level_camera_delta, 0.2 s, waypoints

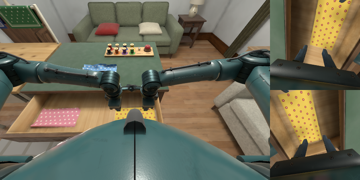R 55 455 261, 0 99 13, 0 -13 99, 51. L -86 453 258, 0 99 14, 1 14 -99, 50. Base. Head 0 52. Camera 1239, 0 79 62, 100 0 0

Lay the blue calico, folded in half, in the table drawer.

R500500500500500500500 L500500500500500500500 B500521501
